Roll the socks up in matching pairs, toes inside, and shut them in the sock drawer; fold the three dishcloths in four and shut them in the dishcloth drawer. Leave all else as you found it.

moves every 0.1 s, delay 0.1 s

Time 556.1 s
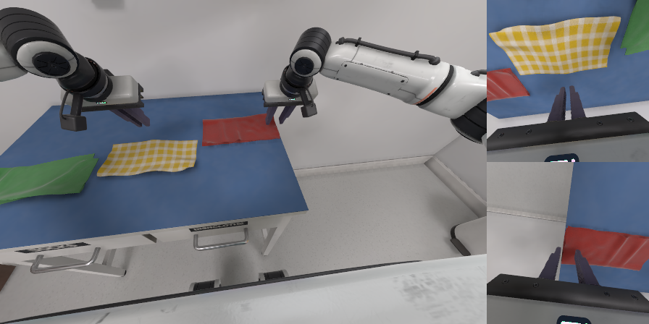C551 R527591362492591542401498487036e598537298 L428579344493587549401500486011e380519257 E493552

L500500500500500500500
hold
L500500500500500500503
L500500500500500500496
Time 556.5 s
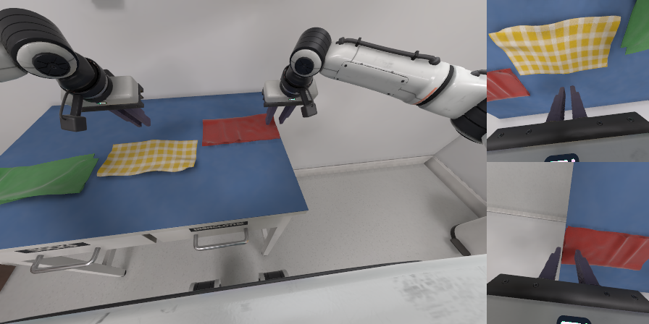C551 R527591362492591542401498487036e598537298 L428579344493587550401500486014e380519257 E493552

hold
hold
hold
R504499500499500503500 L508503507
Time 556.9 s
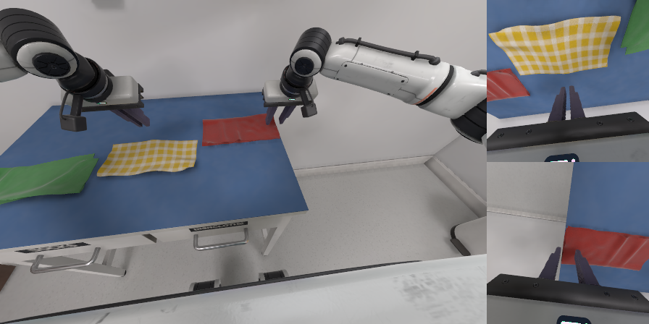C551 R527591362492591542401498487036e598537298 L428579344493587550401500486009e380519257 E493552

R508498501498500507500 L517506514499500500500
R511498502498500509500 L524509519
R512497501498500510500 L527510522499500500500
R512497500497499511500 L529511524499501500500
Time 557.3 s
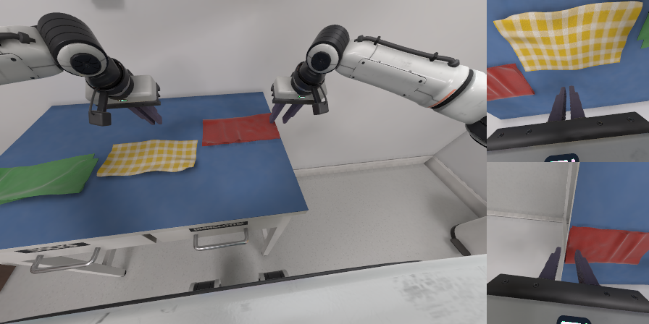C551 R530591363484590540401489487036e603538295 L434581349493587549401500486009e386520264 E493552

R513497501497499511500 L530511525499501500500e529501526
R512498502497500511500 L529511524e530502524
R510499501497500512500 L526511522500500499500e527505520
R508500501498500512500 L521512517
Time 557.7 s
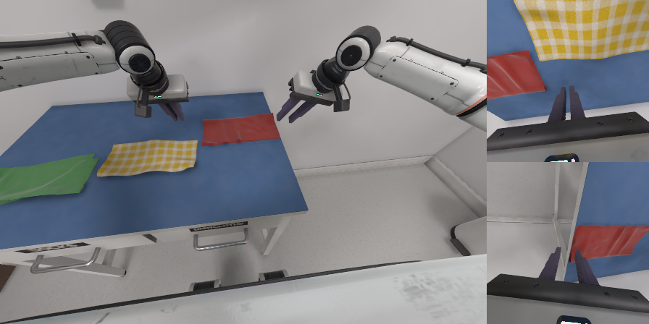C551 R536590363469588536405472487036e612541289 L448586360493588547401500487009e399521276 E493552

R507501501498500512500 L516511513500500500500
R507502501497499513500 L511509509
R507503501497499514500 L508510505
R506503501498499515500 L505510504
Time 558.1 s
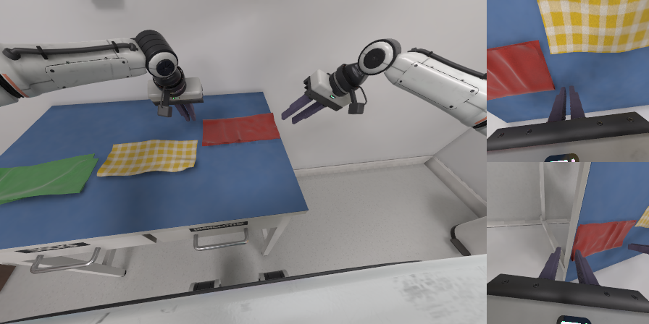C551 R540590364450581531414451488036e617544283 L455592367494589546401500486009e407524282 E493552

R506503501498499515500 L504509503
R505504501497499515500 L504507502
R505505501497500515500 L504505502
R505505501497500515500 L505502502
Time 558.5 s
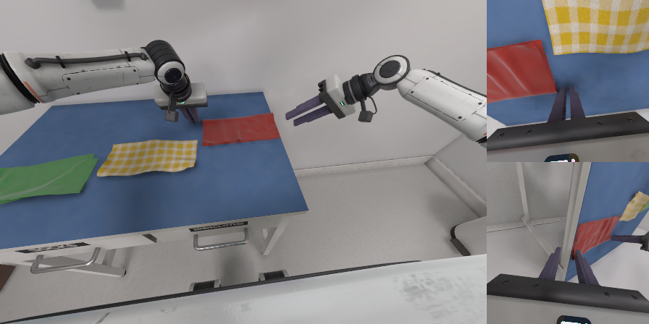C551 R542592364432568527428432490036e621549278 L458596368494588546401500487009e409526283 E493552

R505504501498499514500e501510495 L506501501
R504504501498499513500e500509496 L507500501
R504504501498500513500 L508500501
R503504501498500512500 L509500501
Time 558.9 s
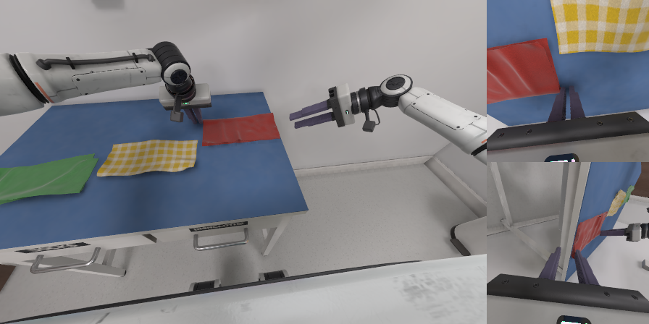C551 R545593364419553525444418492036e621554276 L460596369494588546401500487009e412526284 E493552

R503504500498499510500 L508500501
R502503500499499508500 L508500501
R502502500499500506500 L508500501
L507500501
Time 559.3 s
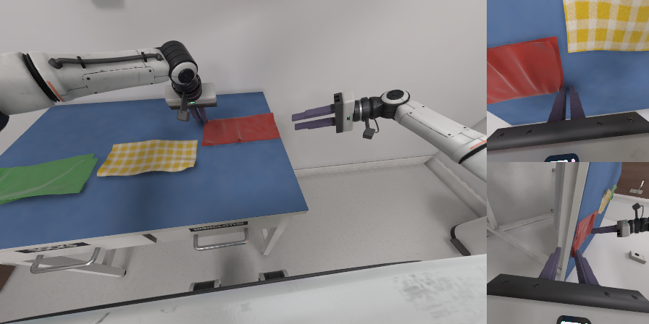C551 R546595365412541523457410494036e620559276 L464596369494588546401500487009e415527286 E493552

L506500501
L505500500
L504500500
hold
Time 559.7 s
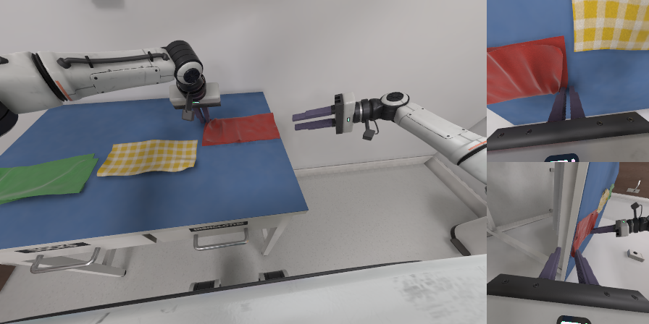C551 R546595365411540523458409494036e619560276 L467596369494588546401500487009e417527286 E493552

L501501500
hold
hold
R499499502503498499500
R497498503506495498500
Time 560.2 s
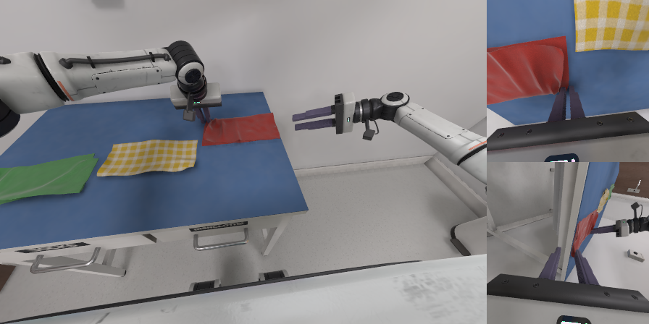C551 R546595365411540523458410494036e619560276 L467596369494588547401500487009e417527287 E493552

R496497504508494497500
R496495505509494496497
R496495505509493495500
R495495506510492495500
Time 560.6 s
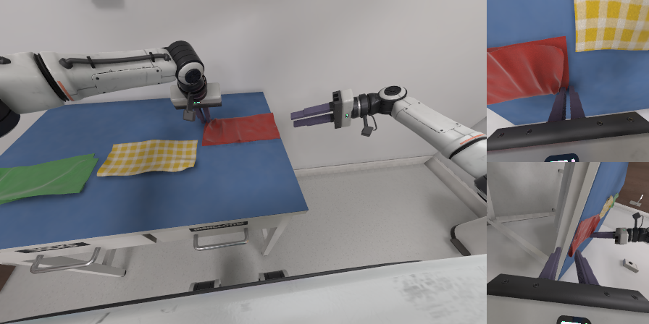C551 R545593366411541520455413480036e617560279 L467596369494588547401500487009e417527287 E493552

R495496506512492495500
R495495506512491496500
R495495506512491495500
R494495507513491494500
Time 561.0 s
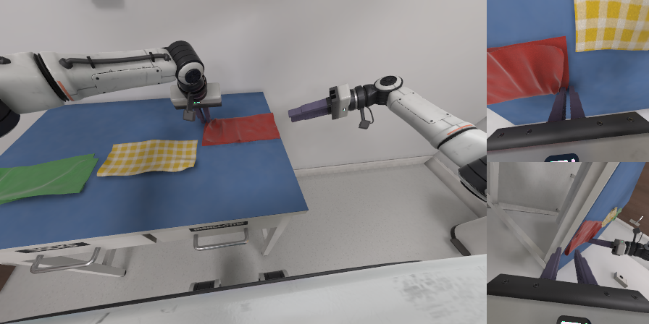C551 R542591369412545515453423457033e612559284 L467596369494588547401500487009e417527287 E493552

R494495507513491495500
R494496507512491495497
R494496506512491494500
R493497506512491495500
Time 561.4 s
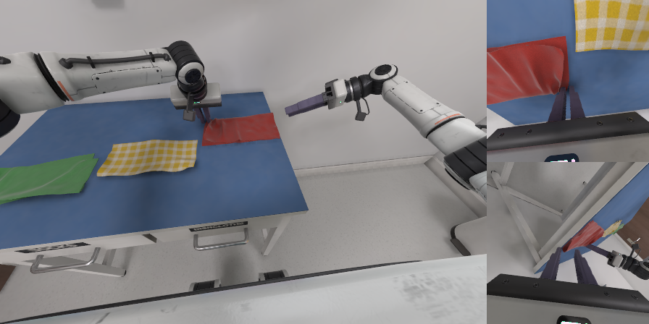C551 R540589372414549513455435439033e607557289 L467596369494588546401500487009e417527287 E493552

R493498506512492495500
R493499505511492495500
R493499505511492495500
R491501505511492495500e492493507
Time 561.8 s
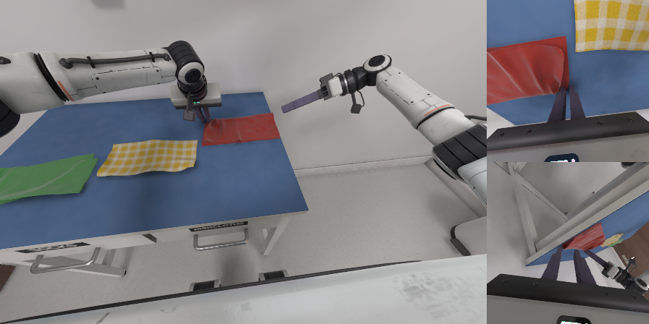C551 R536588375416554510460454421030e602555293 L467596369494588546401500487009e417527287 E493552

R489500505512491495500
R488500505513491495500
R487501504513491495500
R486501504512491495500
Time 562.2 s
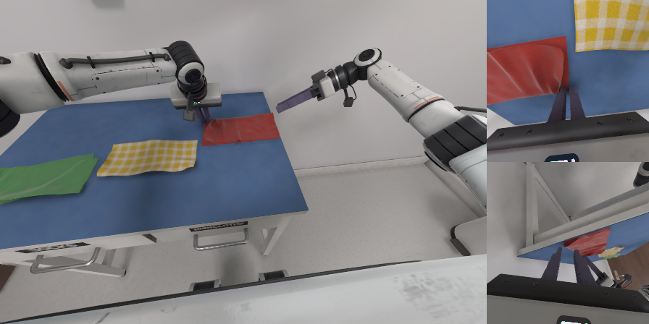C551 R531588377419558509470473409030e598553296 L467596369494588546401500487009e417527287 E493552

R486502504512492495500
R487502504511492495500
R488502503509493496500
R489501503508494497500
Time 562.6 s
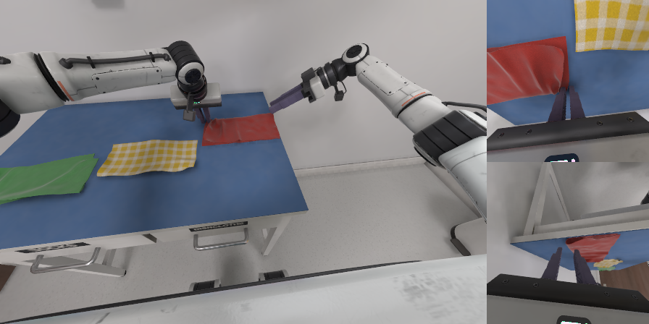C551 R525589378423563510481492402030e594552298 L467596369494588546401500487009e417527287 E493552

R491502502506496498500 L501501501
R494503501504498498500
R496504500 L502502501
R497505501 L502502501
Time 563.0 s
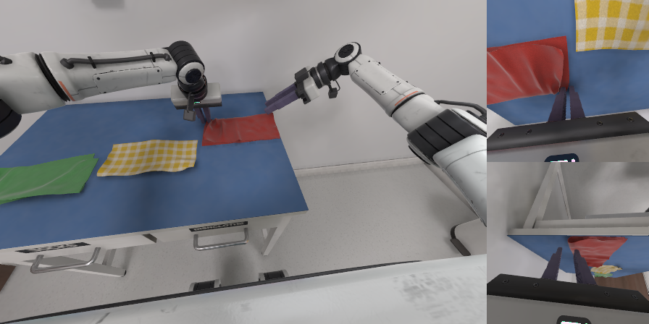C551 R522590379424564511486500401030e592552299 L467596370494588546401500486009e417527287 E493552

R498507501 L502502501
R498508501
R498508501
R498508500
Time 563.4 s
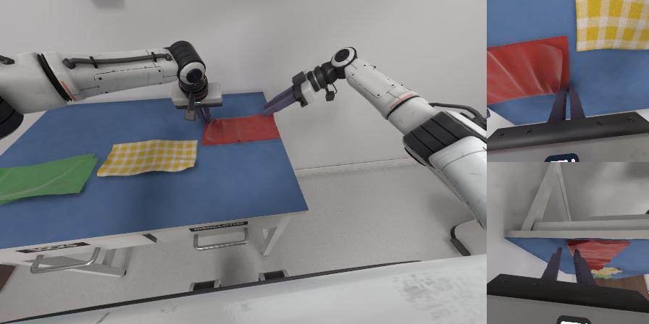C551 R521593379424564511486500401030e591553299 L467596370494588546401500486009e418527287 E493552

R499507500
R500506500
hold
hold
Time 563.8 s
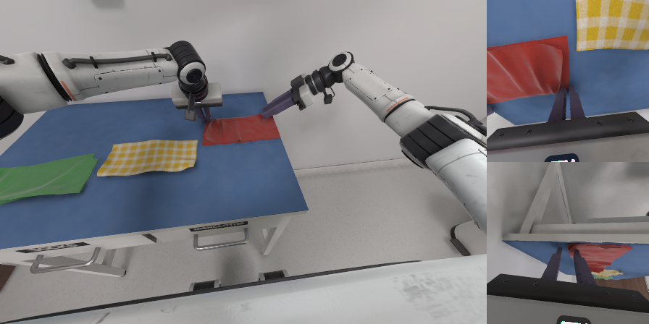C551 R520595379424564511486500401030e590555299 L467596370494588547401500486009e418527287 E493552

R500502500500500500495
R500502499
R500502498
R500502498500500499496
R500502497
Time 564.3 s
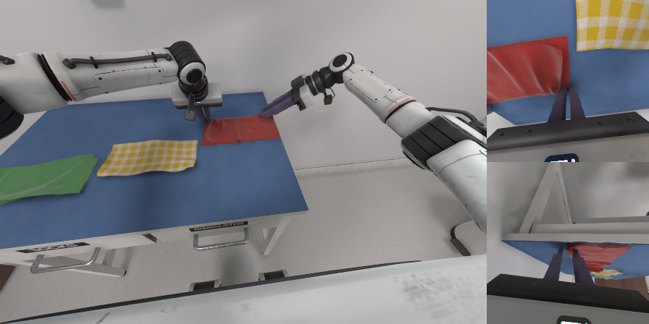C551 R520595378424564511486500401021e591555299 L467596370494588547401500486009e418527287 E493552

R500502497499500500496
R499502497
R499502498500500500496
R500502498
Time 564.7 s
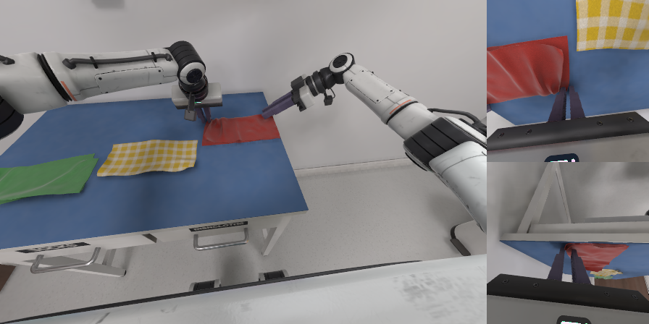C551 R520595377424564511486500401013e592555298 L467596370494588547401500486009e418527287 E493552

R500502498500500500497
hold
R500502499499500499497
hold
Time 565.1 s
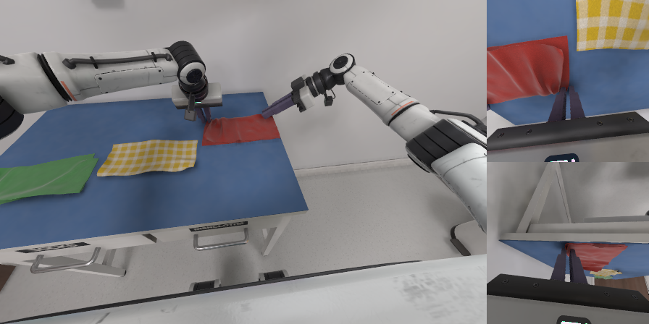C551 R520595377424564511486500401003e593556298 L467596370494588547401500486009e418527287 E493552

R500502500500500500497
R500502499
hold
hold
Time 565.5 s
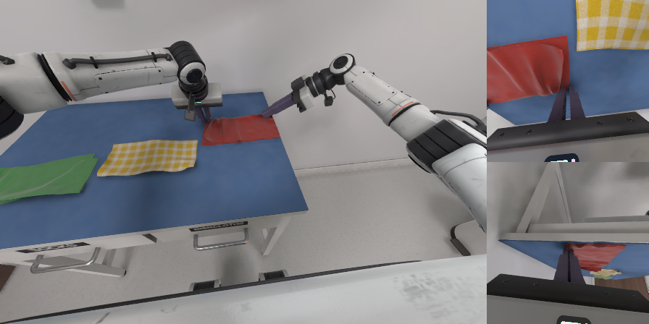C551 R520595377424564511486500401002e593556297 L467596370494588547401500486009e418527287 E493552

hold
R500502500499499500505
hold
R500501500500500499500
hold
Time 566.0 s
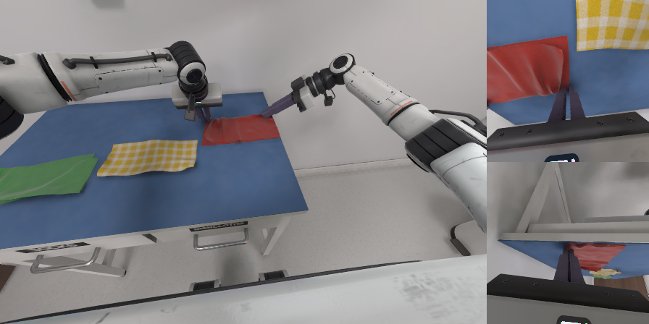C551 R520595377424564510486500401002e593556298 L467596370494588547401500486009e418527287 E493552

hold
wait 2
R501500500
R501499500
R502498500
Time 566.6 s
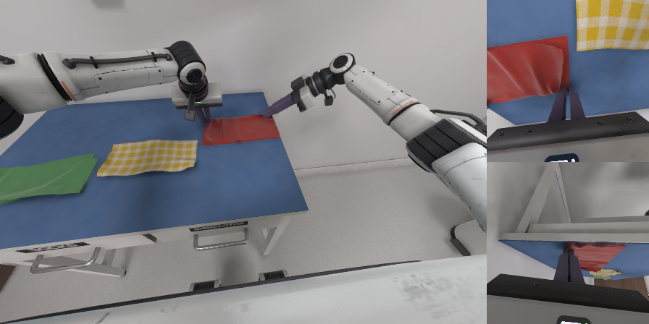C551 R520595376424564511486500401002e593556298 L468596370494588547401500486009e418527287 E493552

R502498501
R503499502
R504500502
R506500502
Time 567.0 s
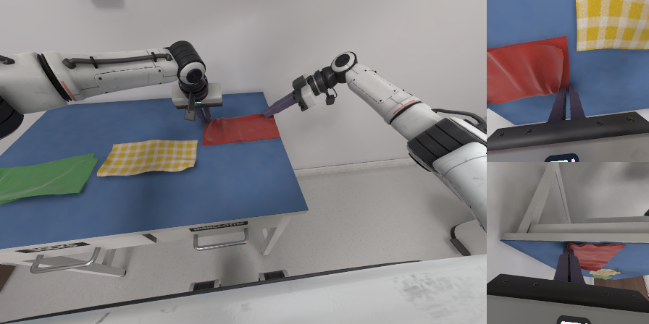C551 R521594377424564511486500401002e593555298 L467596370494588546401500486009e418527287 E493552

R507500503
R507500504
R506500503
R506500503 L501502500500500500497
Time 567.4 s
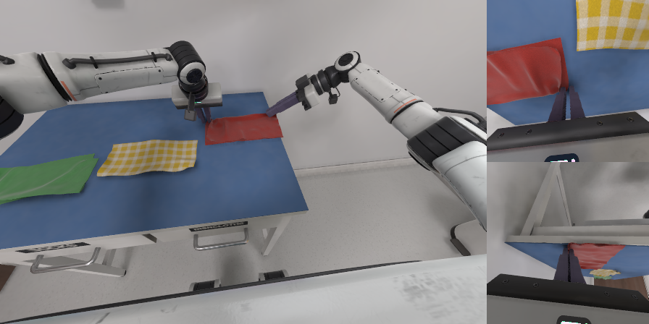C551 R524594378424564511486500401002e593555298 L468596370494588547401500486009e418527287 E493552

R505500503
R503500502
hold
L500502500500500500505
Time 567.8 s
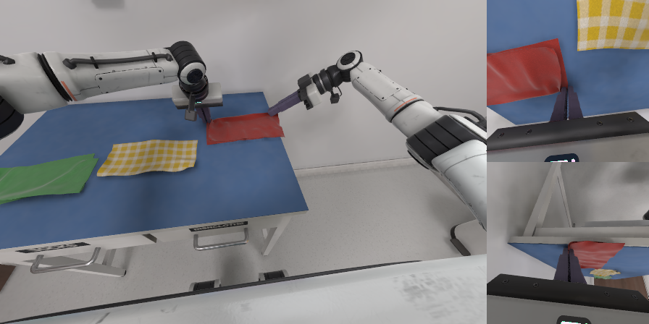C551 R525594379424564511486500401002e593554298 L468596370494588547401500486004e418527287 E493552

L500503500
hold
hold
hold
L500500500e501496500
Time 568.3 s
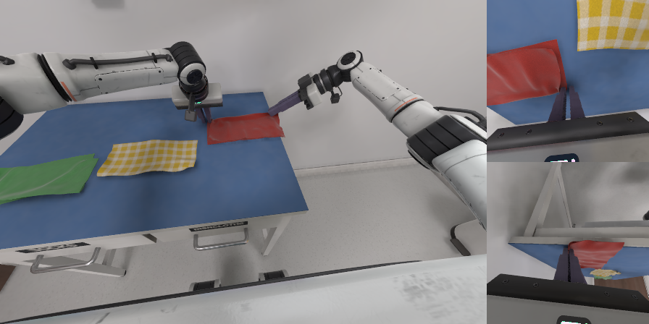C551 R526594379424564511486500401002e593554298 L468596370494588547401500486009e418527287 E493552

L499497500
L499493500
L498490500
R501500500 L497487498
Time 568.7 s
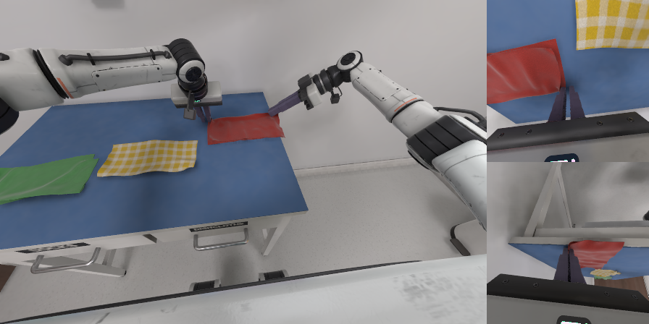C551 R526595379424564511486500401002e593554298 L467594370494588547401500487009e418526287 E493552

R502501500 L495484497500500500505
R503501500 L492483494
R503501500500500500510 L490483492499500500503
R502500500500500500505 L489484492
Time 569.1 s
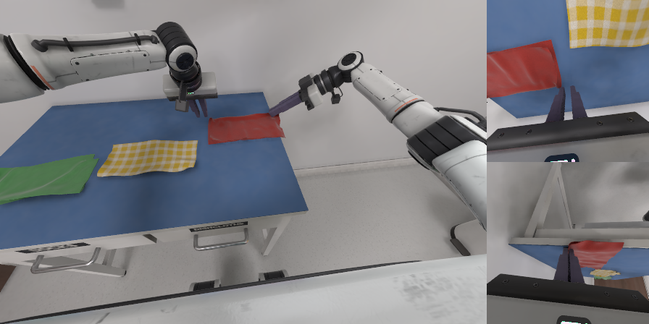C551 R527595379424564511486500401002e593555298 L465587367494588547401500487014e415523285 E493552

R501500501500500500508 L489488491
L488493491500501500500
R499499500500500500510 L489496490500502500500
L489497489500503500500e485495491
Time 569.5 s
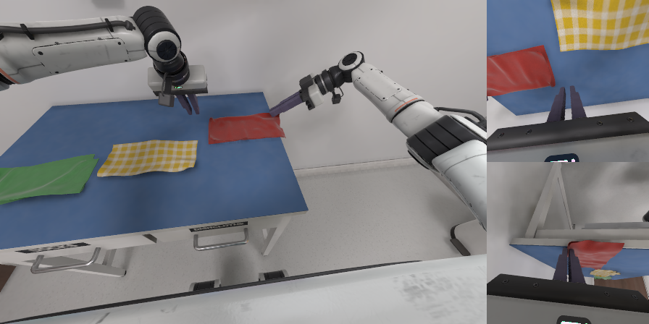C551 R527595379424564511486500401004e593554298 L459583363494588547401500488012e409520282 E493552

R501498500500500500513 L488498489500504500504
R506493499 L487498489499506500500
R510488499500500500503e508492498 L487498488499508500505
R514485498 L487498486499509500500
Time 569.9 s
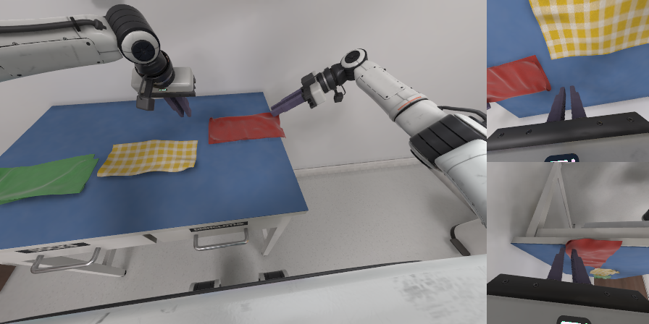C551 R529593379424564511486500401020e593554298 L454581358498588547400500496012e401519277 E493552

R515486497 L487498485499510500500
R514492496499501501500 L487498486500511501500
R511498495497501502504 L486498486500512501500
R510501495495502503500 L486499485499512500500
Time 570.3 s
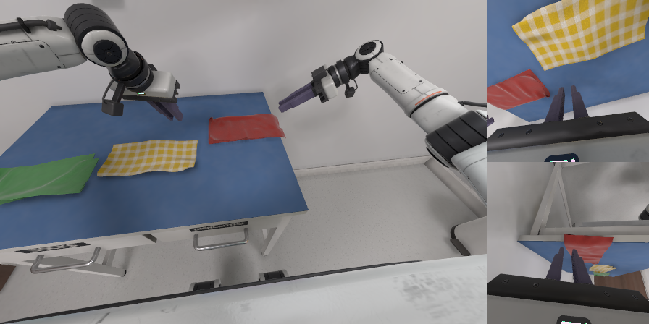C551 R534588378424564511486500401020e598551296 L449581353504588547400499510017e392520270 E493552

R510501495493504504500 L486499484499513500504
R510501494491505505500 L486499484499514500500
R509502494489506506504 L485499485499514500505
R509503494488506507500 L486499485499515501500e486501481
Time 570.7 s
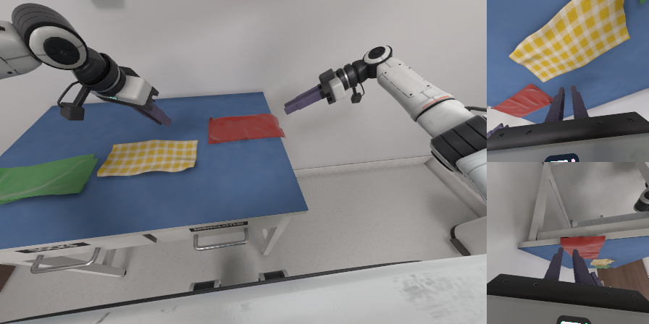C551 R539588375420560508480486403028e600552295 L442580345514589544405499532017e382522261 E493552

R509502493487507507500 L486499484499515501506
R508502492486507507500 L486499484499515500500
R507502493486507508504 L486499484499515500500
R506502494486508508500 L486499485499515501500
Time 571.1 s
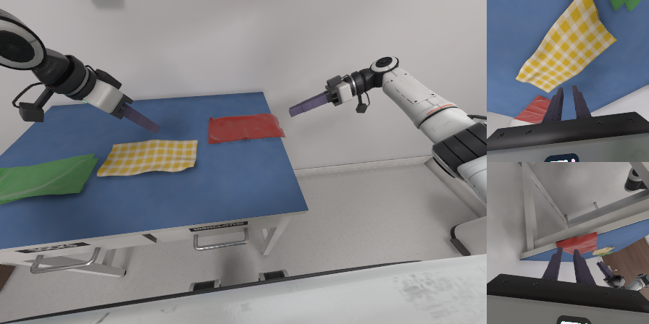C551 R543589372415552506472464411032e602555293 L435579338524589538416499554023e376524252 E493552

R505503493486508508500 L487499485499515501500
R503503493487507508500 L488500486499515500500
R502503494488507507500 L488500486499515500504
R502503494488506506500e508503491 L488499487499514501500
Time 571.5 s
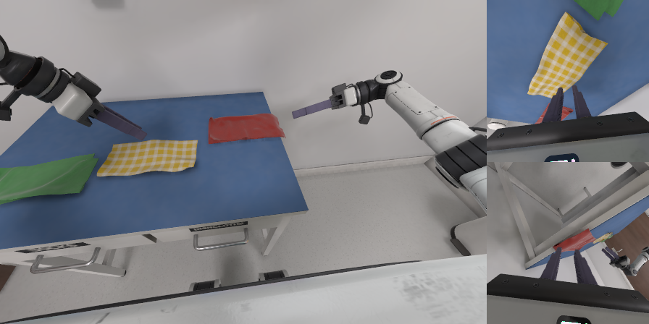C551 R545590369410542506468443425032e605558290 L430579331531590531430499572023e372526246 E493552

R501503494488506507503 L488499487499513501505
R500504495488507507500 L489500488499513500500
R499505494487507507500 L490500489499512500500
R499504494487507508500 L491500490500511501500
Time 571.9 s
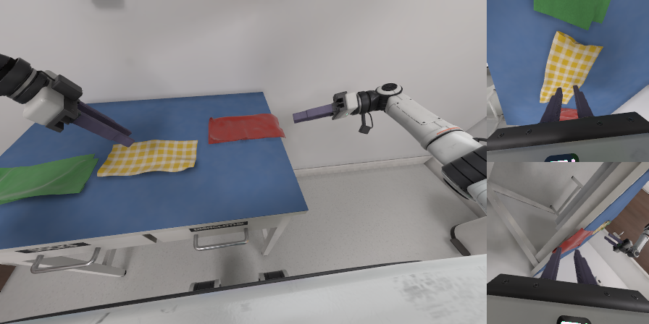C551 R545592366406534508467426441035e608561286 L425579325536590523447500585028e371528242 E493552

R500505494486508508500 L492500490500510501500
R499506494486508508500 L492499491499509500503
R499506494487507508500 L493499492499508500504
R498507494487507508500e504514487 L495500494500506500500
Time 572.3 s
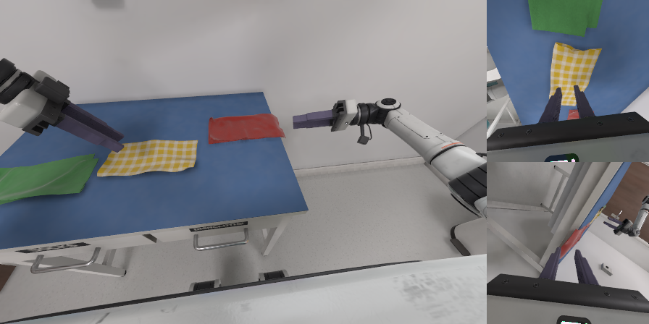C551 R545594364404525513472412462035e612566281 L421578321539590517460500592032e370529240 E493552

R498506494487507508503e503517486 L496500495500505500500
R499506495488507507500e503515487
R499506496489506506500e502513487 L499500499
R499505496490505506500e502510488
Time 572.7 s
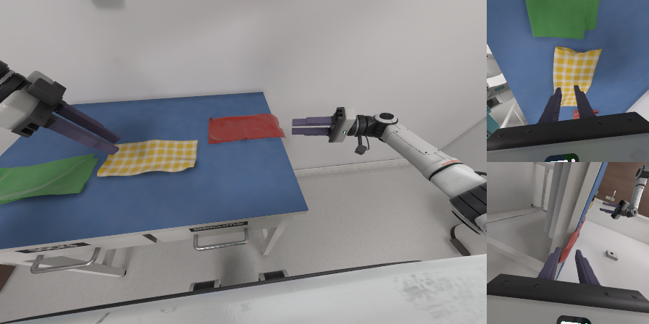C551 R544597361404518520479404483038e614572275 L420578319540590515466500594032e370529239 E493552

R498504497491505505500e502510490
R499503497493504504500e501509491
R499503497495503503500
hold
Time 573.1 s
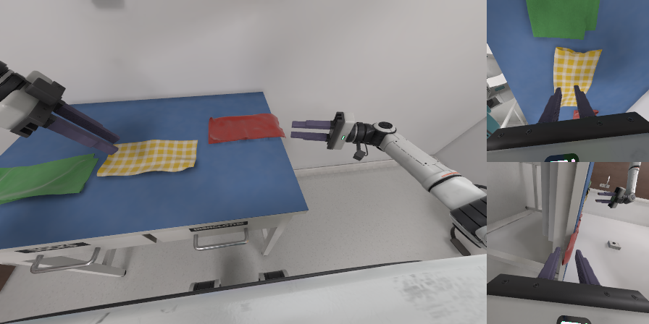C551 R544599360404513524485401497038e614576270 L420578319540590515466500594032e370529239 E493552

hold
R501500500500500500500
hold
R499500501
R494500502
R489500504
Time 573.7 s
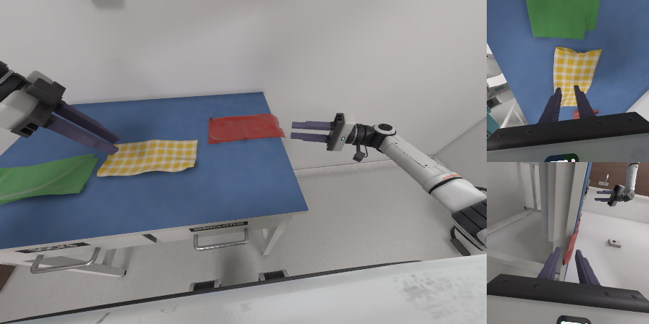C551 R544599360404513525486401498038e615577269 L420578319540590515466500594032e370529239 E493552

R485499505
R483499506
R483499506
R484499505
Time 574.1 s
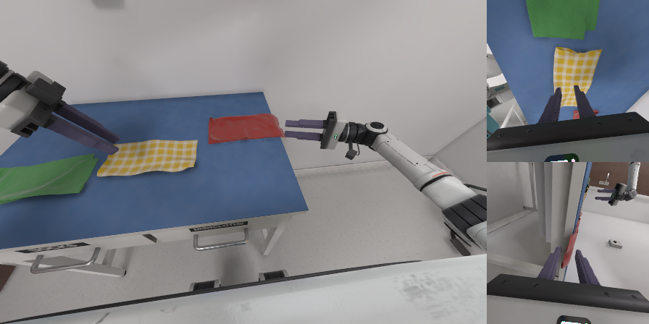C551 R538599362404513525486401498038e612578271 L420578319540591515466500594032e370529239 E493552

R487498504
R492498503500500500497
R496498502
R500497501
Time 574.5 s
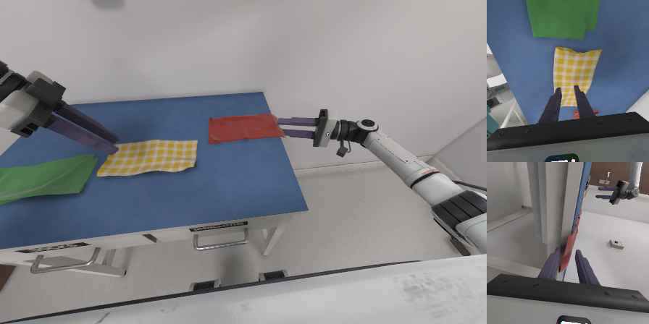C551 R532598364404513525486401498038e609579274 L420578319540591515466500594032e370529239 E493552

R501496500500500500496
R501496500500500500496
R501496500500500500496
R501496500500500500496
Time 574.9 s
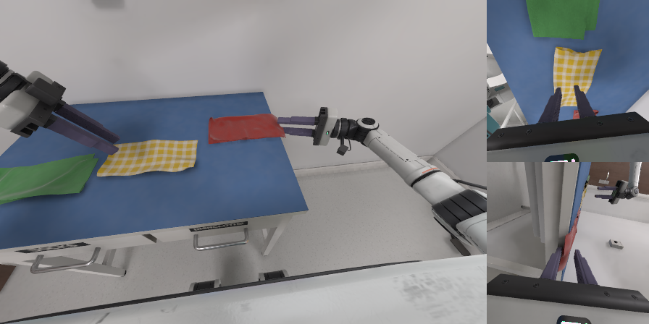C551 R532597364404513525486401498033e610578274 L420578319540590515466500594032e370529239 E493552

R500497500500500500495
hold
R500499500
R500499500500500500495
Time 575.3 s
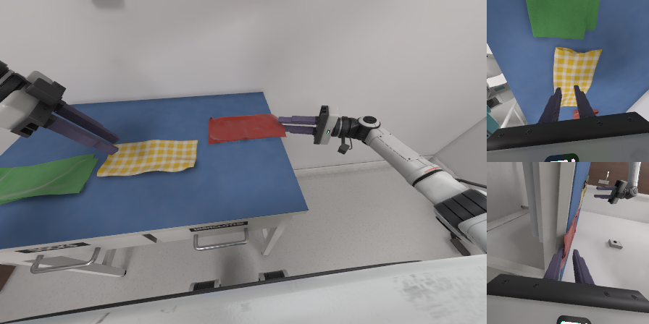C551 R532595364404513525486401498025e610578274 L420578319540590515466500594032e370529239 E493552

hold
hold
hold
R500501500500500500494
R500503500
